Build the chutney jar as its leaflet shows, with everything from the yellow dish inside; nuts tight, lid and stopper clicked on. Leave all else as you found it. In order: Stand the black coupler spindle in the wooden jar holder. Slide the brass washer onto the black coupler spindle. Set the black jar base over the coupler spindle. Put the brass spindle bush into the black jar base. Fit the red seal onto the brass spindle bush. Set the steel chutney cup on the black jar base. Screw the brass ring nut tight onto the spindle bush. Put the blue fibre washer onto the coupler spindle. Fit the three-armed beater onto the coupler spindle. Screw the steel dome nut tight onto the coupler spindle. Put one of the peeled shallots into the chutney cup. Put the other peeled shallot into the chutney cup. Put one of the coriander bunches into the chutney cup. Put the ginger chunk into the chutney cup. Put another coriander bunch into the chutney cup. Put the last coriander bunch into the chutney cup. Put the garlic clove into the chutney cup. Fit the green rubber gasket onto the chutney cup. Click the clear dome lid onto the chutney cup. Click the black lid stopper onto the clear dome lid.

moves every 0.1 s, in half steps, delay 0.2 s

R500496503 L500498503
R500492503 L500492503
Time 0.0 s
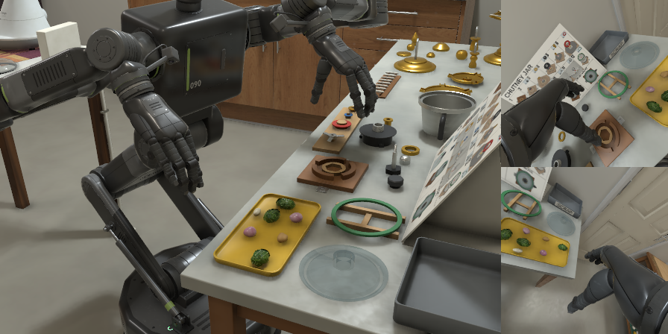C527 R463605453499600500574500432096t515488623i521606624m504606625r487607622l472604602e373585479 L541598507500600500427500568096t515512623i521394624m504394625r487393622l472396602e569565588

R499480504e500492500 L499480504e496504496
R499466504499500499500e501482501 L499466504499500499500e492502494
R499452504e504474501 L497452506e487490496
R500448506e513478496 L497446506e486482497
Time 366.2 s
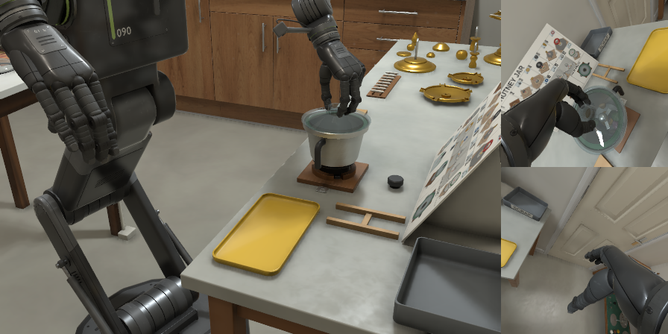C527 R444566403500600500576500435096t515488623i521606624m504606625r487607622l472604602e356552427 L543604521502600502444500583032t515483624i524437625m506435624r490457556l478458551e539552619

L500492503t500504500i500489500m500490500r500500503l501502502
L500492500t500502500r500501504l500501503
Lt500499500m500493501r500502507l501502506
Lt500496500l500500504
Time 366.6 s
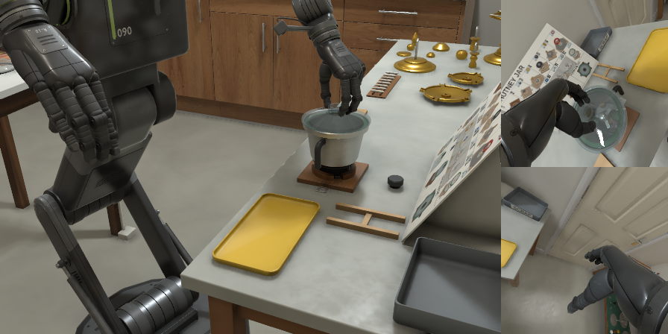C527 R444566403500600500576500435096t515488623i521606624m504606625r487607622l472604602e356552427 L543603521502600502444499583044t515486624i524427625m506427624r490458558l478459553e539551619

Lr500500504l500500502
Lr500500502l500500502
Li500500501r500500502
L500492503t500506500i500494501m500494500
L500478503500502500500t500513500i500488500m500488500r500500502l500500501
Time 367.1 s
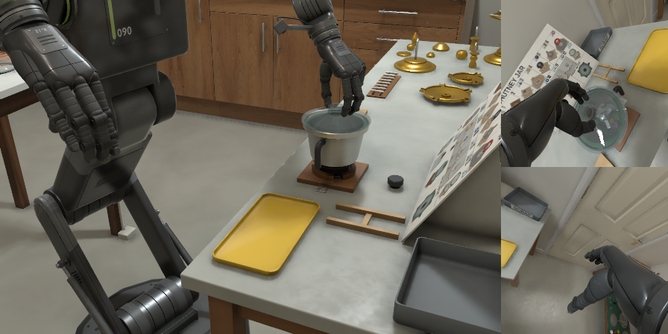C527 R444566403500600500576500435096t515488623i521606624m504606625r487607622l472604602e356552427 L543603521502600502444499583043t515483624i524425625m506425625r490459564l478460557e539551619

L508462497499506501500t500517500i500484500m500484500r500501501
L521452490497512503500i500487500m500487500
L548460480496520504500t500506500l501501501
L576480469497526506500
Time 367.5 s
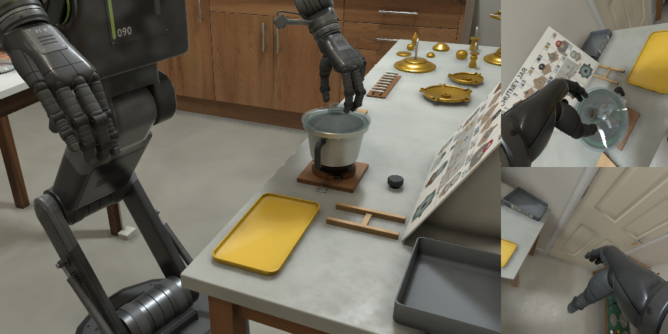C527 R444566403500600500576500435096t515488623i521606624m504606625r487607622l472604602e356552427 L544598521501600501446500584070t515496625i524411626m506411625r490460566l478460559e539549620

L596508460497530508500
L599532458497532508500e520510449
L591556463496534507500
L578572467496534507500
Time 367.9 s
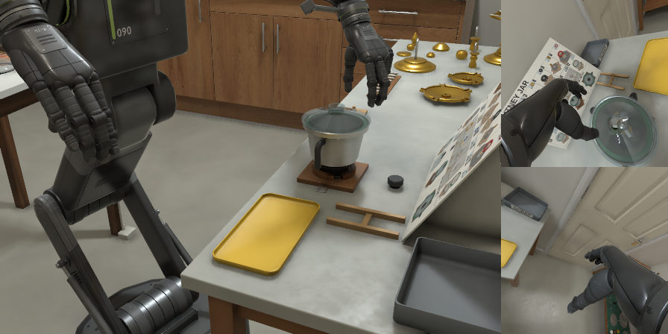C527 R444566403500600499576500435096t515488623i521606624m504606625r487607622l472604602e356552427 L559596514496600500463499593078t515500624i524407626m506407625r490460566l479461559e542550613

L557590477497532508500
L534602486497532508500
L516600496497530506500
L504586501499526504500
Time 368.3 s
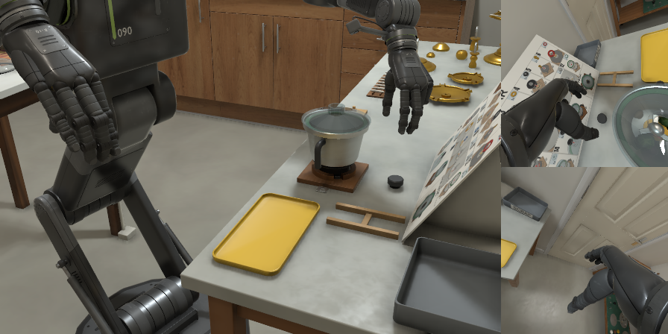C527 R444566403499600500576500435096t515488623i521606624m504606625r487607622l472604602e356552427 L574611508490599499485499599078t515500625i524406626m506406625r490460566l479461559e544558601

L500562503500518503500
L499540501499510501500
L499522501
hold
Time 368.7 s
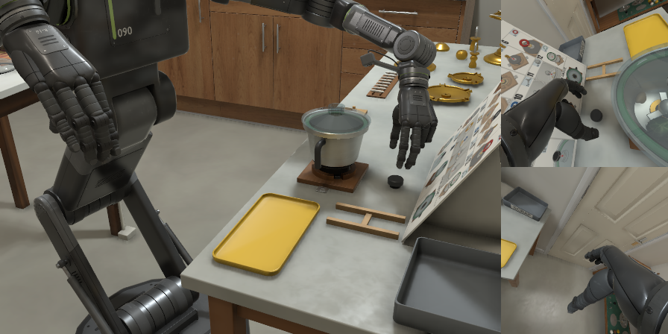C527 R445566403499600500576500435096t515488623i521606624m504606625r487607622l472604602e356552427 L575627507486599500501500600078t515500625i524406626m506406625r490460566l479461559e543566594

hold
hold
hold
hold
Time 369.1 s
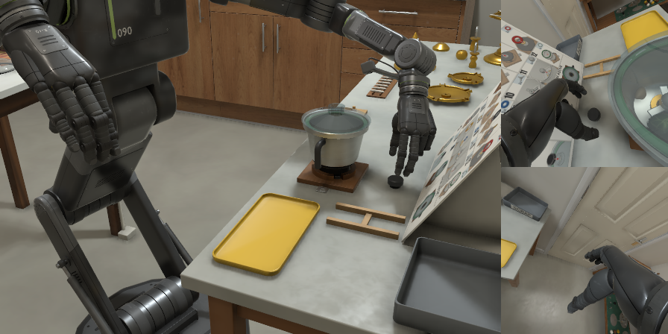C527 R444566403500600500576500435096t515488623i521606624m504606625r487607622l472604602e356552427 L575629507486599500502500600078t515500625i524406626m506406625r490460566l479461559e543566594

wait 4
L499498504
hold
hold
hold
L500506500t500496500i500503500m500505500
L499514499
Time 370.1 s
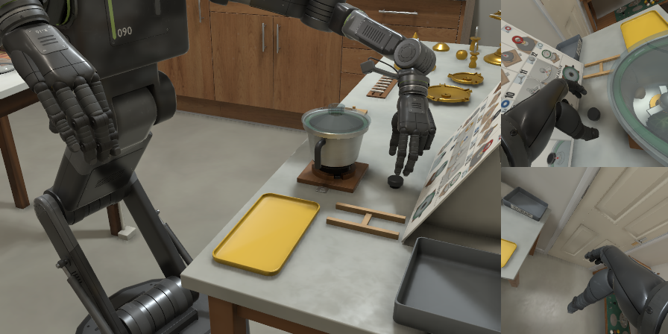C527 R444566403500600500576500435096t515488623i521606624m504606625r487607622l472604602e356552427 L575629508486599500502500600078t515500625i524406626m506406625r490460566l479461559e543566595

L499526499t500496500i500503500m500505500
L499534499t500496500i500503500m500505500
L500536500t500496500i500503500m500505500e499510487
L501530501t500496500i500504500m500505500
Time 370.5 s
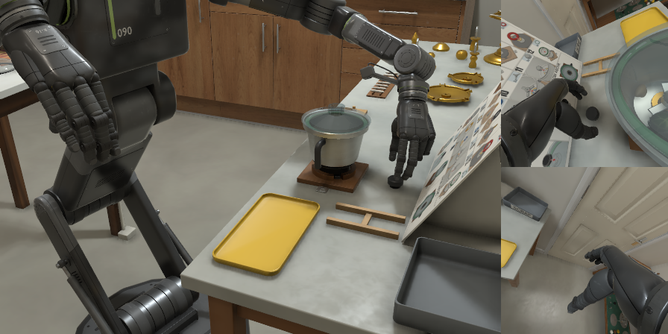C527 R444566403500600500576500435096t515488623i521606624m504606625r487607622l472604602e356552427 L574634507486599500502500600069t515495625i524410626m506412625r490460566l479461559e542569593

L501518501t500496500i500503500m500505500
L499514501t500496500i500504500m500505500
Lt500496500i500504500m500505500
Lt500496500i500504500m500505500
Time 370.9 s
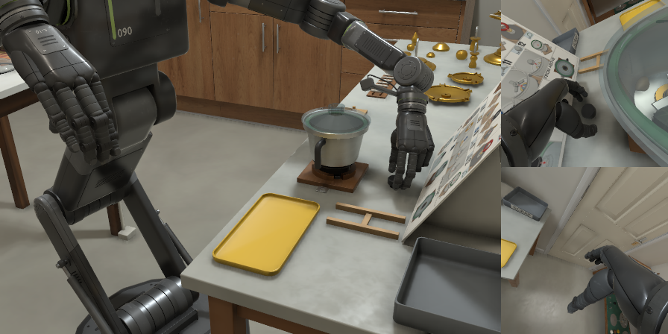C527 R444566403499600500576500435096t515488623i521606624m504606625r487607622l472604602e356552427 L575640507486599500502500600059t515491625i524414626m506419625r490460566l479461559e542570591

Lt500496500i500504500m500505500
Lt500496500i500505500m500505500
Lt500496500i500505500m500505500
L499498501t500496500i500505500m500505500
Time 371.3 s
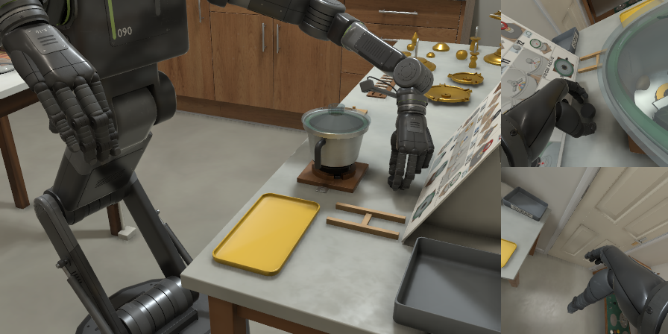C527 R444566403500600500576500435096t515488623i521606624m504606625r487607622l472604602e356552427 L575640507486599500502500600049t515486625i524419626m506425625r490460566l479461559e542570591

Lt500496500i500506500m500505500
Lt500496500i500506500m500505500
Lt500496500i500506500m500505500
Lt500495500i500506500m500505500
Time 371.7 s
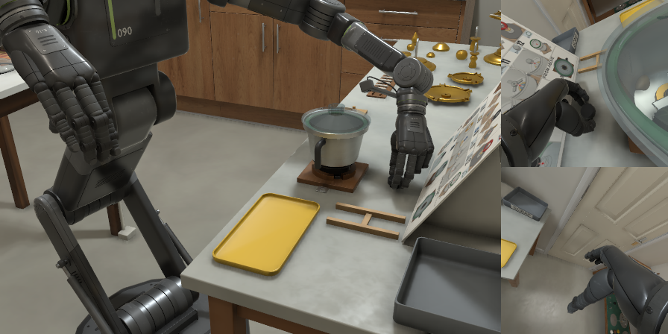C527 R444566403500600500576500435096t515488623i521606624m504606625r487607622l472604602e356552427 L575640507486599500502500600038t515481625i524427626m506431625r490460566l479461559e542570591

Lt500495500i500506500m500505500
Lt500498500i500506500m500503500
Lt500501500i500506500m500500499
Li500507499m500500499
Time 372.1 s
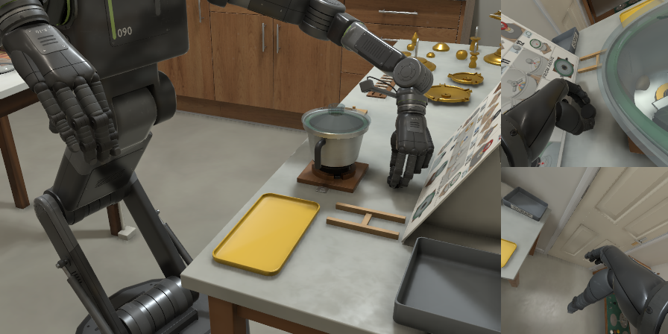C527 R444566403500600500576500435096t515488623i521606624m504606625r487607622l472604602e356552427 L575640507486599500502500600029t515479625i524434626m506435626r490460566l479461559e542570591

Lt500493499i499503499m500503499
Lt501484497i499504498m500507498r500499498l500499498
Lt501483497r500500497l501500497
Lt501486497i499505498
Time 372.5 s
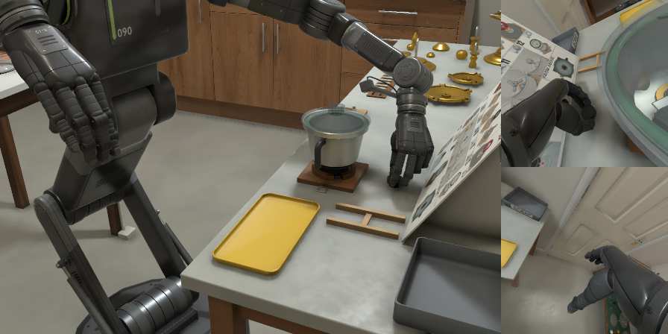C527 R444566403500600500576500435096t515488623i521606624m504606625r487607622l472604602e356552427 L575640507486599500502500600028t515479625i524436626m506436625r490460566l479461559e542570591

Lt501485496i499507498m500508497r500500497l501500498
Lt501484496r500500497l500500498
Li499508498l500500498
Lm499509497r500500497l500500498
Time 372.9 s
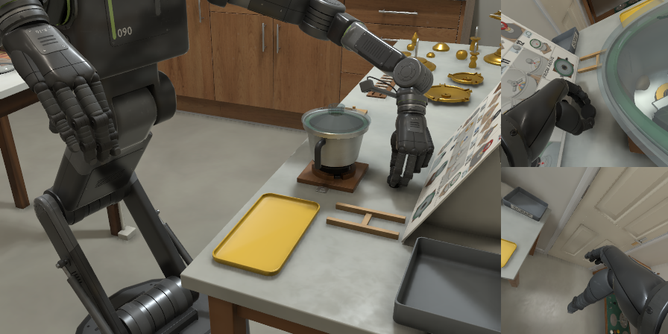C527 R444566403499600500576500435096t515488623i521606624m504606625r487607622l472604602e356552427 L575640507486599500502500600027t515477624i524436625m507436625r490460561l479461555e542570591

Lt501483496l500499498
Lr500499497l500499498
Ll500499498
Lt502482496r500499498l500499498
L500496503i498509498m500510496
L500484503t502481496r500499499l500499499
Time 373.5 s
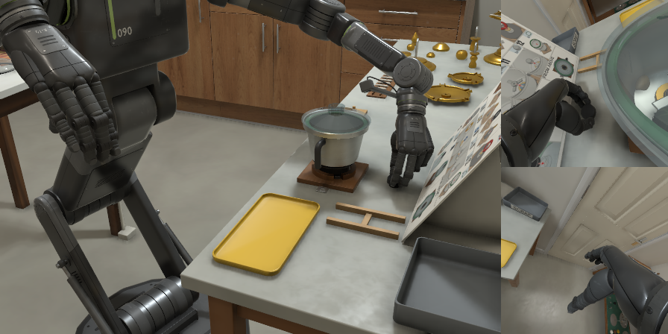C527 R444566403500600500576500435096t515488623i521606624m504606625r487607622l472604602e356552427 L575640507486599500502500600026t515477624i524436625m506436625r490459558l478459552e542570591

L499464501500498500500t501481495
L500434500500494500500t501480495i499509497r499499499
L499410501500490500500r499499499
L500392503500488500500i499510497m499511496
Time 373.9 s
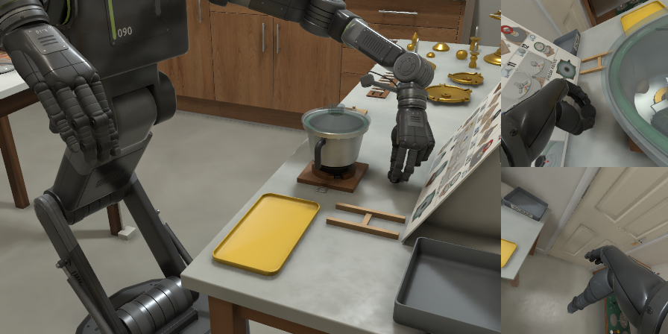C527 R445566403499600500576500435096t515488623i521606624m504606625r487607622l472604602e356552427 L575633507486599500500500600026t515477624i524436626m506436625r490459557l478458551e542568594

L494388503500486500500t502479494r500499499
L482388510500486500500e506448537
L463396517501486501500e499448549
L445408527501486501500e493454558
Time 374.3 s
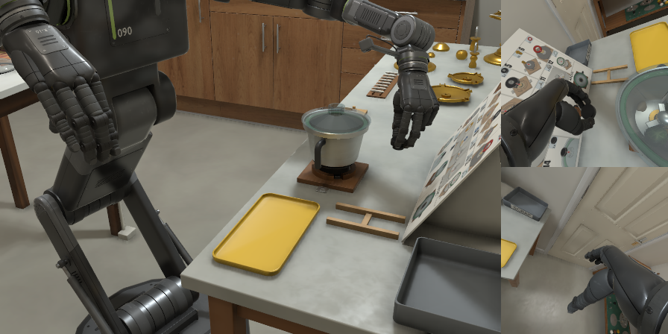C527 R444566403499600500576500435096t515488623i521606624m504606625r487607622l472604602e356552427 L573611508487599499490500600026t515477624i524436626m505436625r490458556l478458551e544558601

L431418533499486501500e486462565
L421428540499486501500e480468568
L414438541500486500500e477468565
L414456541501488501500
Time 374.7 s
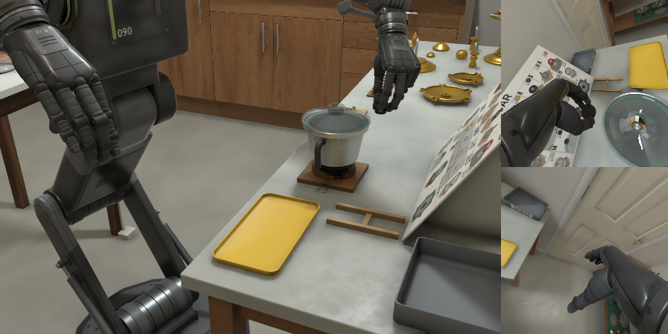C527 R444566403500600500576500435096t515488623i521606624m504606625r487607622l472604602e356552427 L561594514487599497480501598026t516477624i524436626m505436625r490457556l478458551e541549614

L421470537500490503500
L443490525500492503500
L466508517t500479495m500511495r500499500
L484520507501498501500
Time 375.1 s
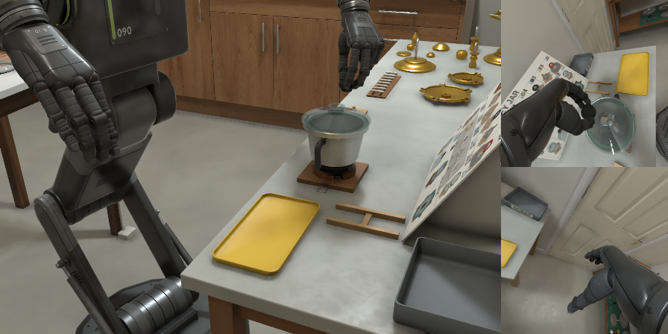C527 R444566403500600500576500435096t515488623i521606624m504606625r487607622l472604602e356552427 L545588521487599496473501596026t516477624i524436626m505436625r490457556l478458551e537546624

L496518501
L500512500
hold
hold
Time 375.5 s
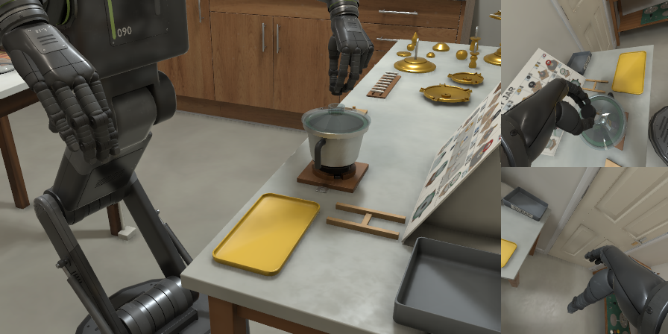C527 R444566403500600500576500435096t515488623i521606624m504606625r487607622l472604602e356552427 L543592522487599496472500596026t515477624i524436626m506436625r490457556l478458551e536546625

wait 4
L501500499
hold
hold
hold
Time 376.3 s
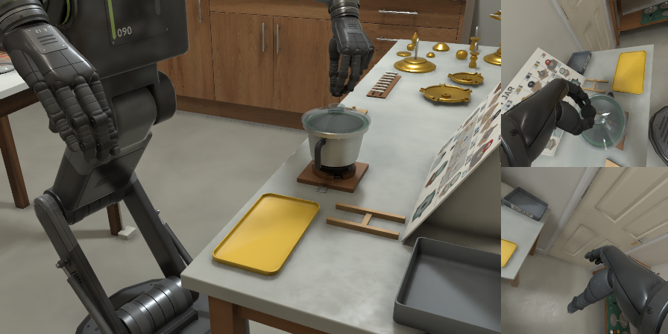C527 R444566403500600500576500435096t515488623i521606624m504606625r487607622l472604602e356552427 L543592521486599496472500596026t515477624i524436626m506436625r490457556l478458551e536546625

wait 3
L500504500
L500512500
L499520501
L499524501
L499520501
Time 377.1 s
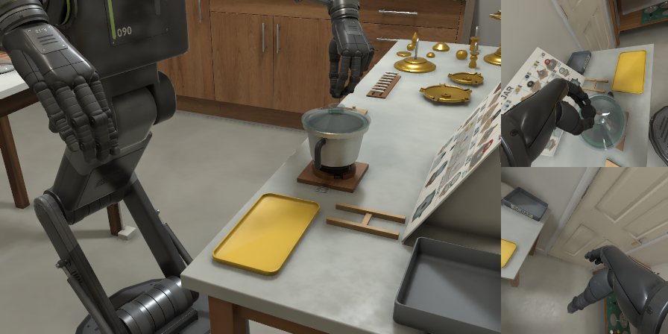C527 R444566403500600500576500435096t515488623i521606624m504606625r487607622l472604602e356552427 L543594521487599496472500596026t515477624i524436626m506436625r490457556l478458551e536547625

L500510500
L500502500t502479494m500511495
hold
hold
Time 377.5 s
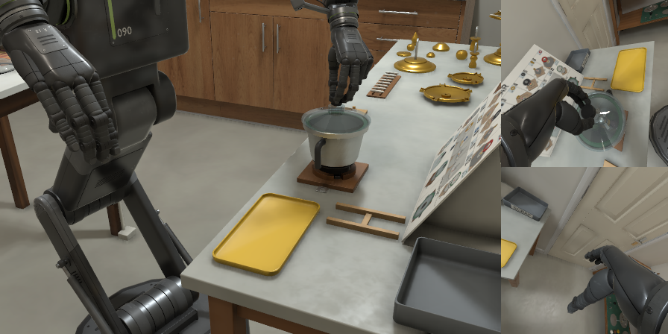C527 R444566403500600500576500435096t515488623i521606624m504606625r487607622l472604602e356552427 L543597521486599496472500596026t515477624i524436626m506436625r490457556l478458551e536548625

hold
L501500501
L501504501
L500508500
L500510500
L500510500
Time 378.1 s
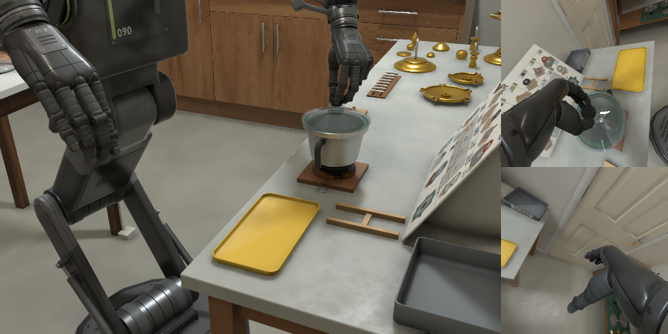C527 R444566403500600500576500435096t515488623i521606624m504606625r487607622l472604602e356552427 L543598522486599496472500596026t515477624i524436626m506436625r490457556l478458551e536548625

L500510500
L500510500
L501512501
L500516503
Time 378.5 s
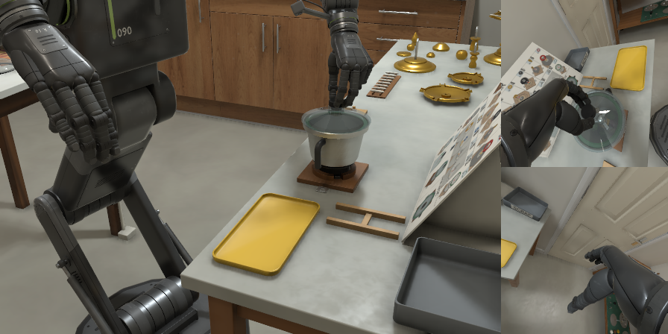C527 R444566403500600500576500435096t515488623i521606624m504606625r487607622l472604602e356552427 L543600521487599496472500596026t515478624i524437625m506437625r490457556l478458551e536549624

L500520503
L500522503
L500524503
L500524503m500509497
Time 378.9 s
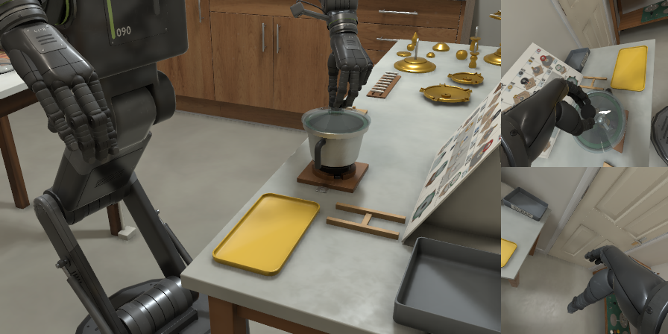C527 R444566403500600499576500435096t515488623i521606624m504606625r487607622l472604602e356552427 L543600521487599495472501596026t515478624i524437625m506437624r490457556l478458551e536549625

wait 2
L500520503t501488498i499504499m500504499
L500518503t499500500i500501500m499500500
L500514503t500501500i500499500m500499500
L500508503t500501500i500498500m500498501
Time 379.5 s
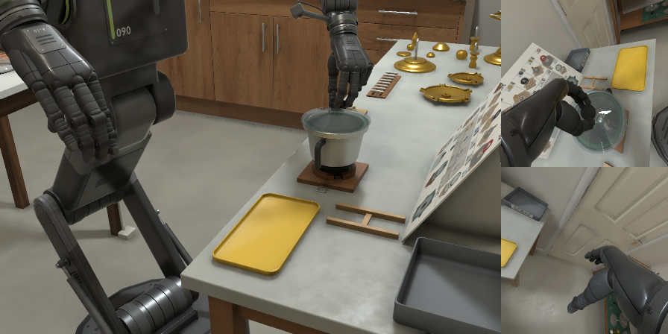C527 R444566403500600499576500435096t515488623i521606624m504606625r487607622l472604602e356552427 L543601521487599495472501596027t515479624i524437625m506438623r490457556l478458551e536549624

L501502504t500501500i500497500m500497502
L499498504t500502500i500497500m500496502
L499494504t500505500i500490500m500488502r500502504l500501503
L499492501t500503500m500487502r500501503
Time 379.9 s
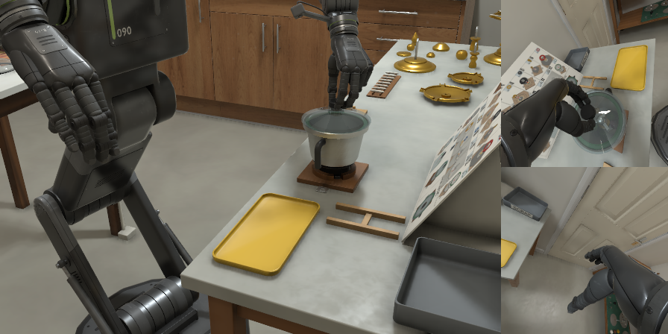C527 R444566403500600500576500435096t515488623i521606624m504606625r487607622l472604602e356552427 L543601521487599496472500596032t515482624i524434625m506435624r490457556l478458551e536549624

L500490500t499500500i500492500m500490501r500502507l501502506
Lt500497500m500497501r500500504l500501503
Lm500501500r500500504l500500503
Lr500500502l500500502
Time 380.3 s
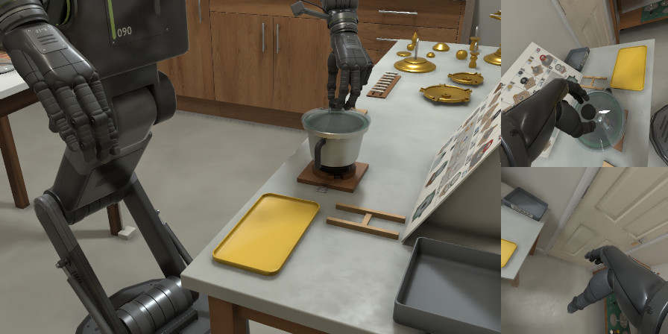C527 R444566403500600500576500435096t515488623i521606624m504606625r487607622l472604602e356552427 L543599521486599496472500596045t515483624i524425625m506423625r490459562l478460556e536549625

Lr500500502
Li499500500
Lr500501501l501500501
L501492501r500501501
L501480501
L501468507500494497500r500500501l500501501
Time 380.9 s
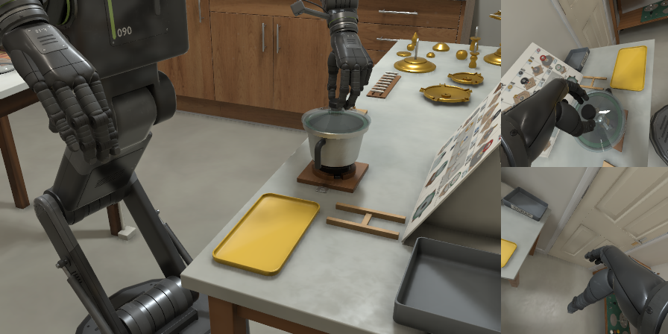C527 R444566403500600500576500435096t515488623i521606624m504606625r487607622l472604602e356552427 L543599521486599496472500596042t515482624i523424625m506424625r490459565l479460559e536549625

L500460517501484496500r500500501
L503456531503476494500
L506460542503470494500
L506466551503468494500
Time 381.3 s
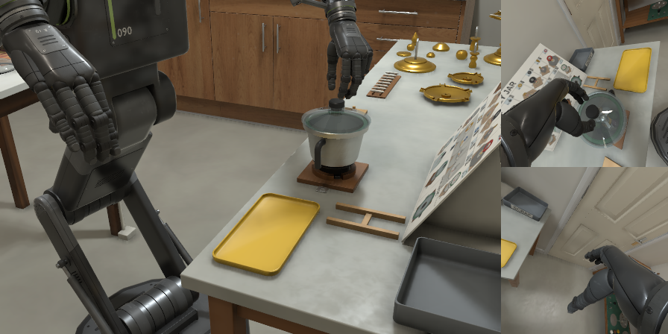C527 R444566403500600500576500435096t515488623i521606624m504606625r487607622l472604602e356552427 L544592525489599496463500593042t515482624i523424625m506424625r490460566l479461560e534546628

L507468555504468493500
L508470557504468493500
L508474557504468493500
L508476557506468494500
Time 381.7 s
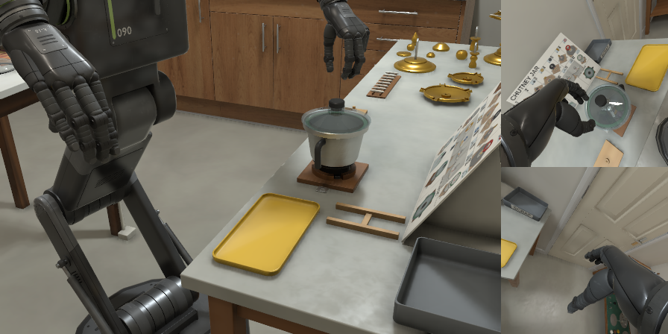C527 R444566403500600500576500435096t515488623i521606624m504606625r487607622l472604602e356552427 L545585535495600496443500582042t515482624i523424625m506424625r490460566l478461560e529543636

L507478552506470494500
L506482542506476497500
L506488528504484499500
L504494516503492500500
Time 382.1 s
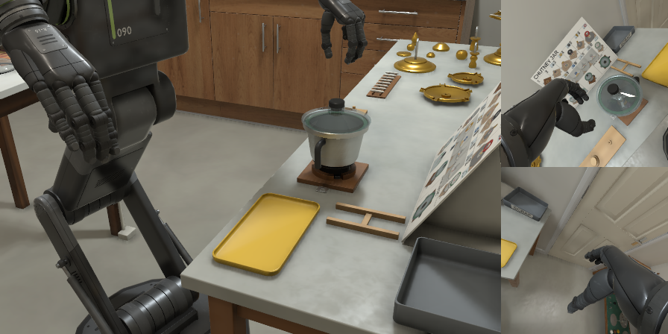C527 R444566403500600499576500435096t515488623i521606624m504606625r487607622l472604602e356552427 L547581546500600499427501569042t515482624i523424625m506424625r490460566l478461560e523541642

L503496506501496499500
hold
hold
hold
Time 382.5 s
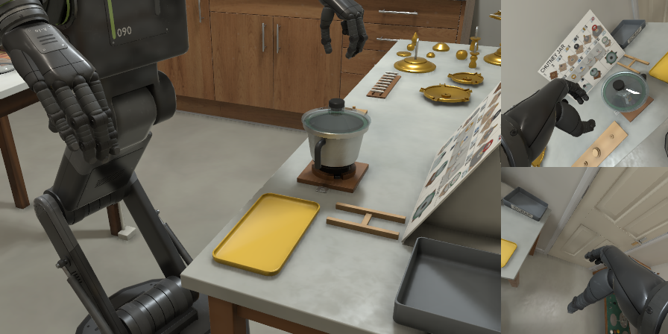C527 R444566403500600499576500435096t515488623i521606624m504606625r487607622l472604602e356552427 L547580548500600500424500565042t515482624i523424625m506424625r490460566l478461560e522540643

L500500500
hold
hold
hold
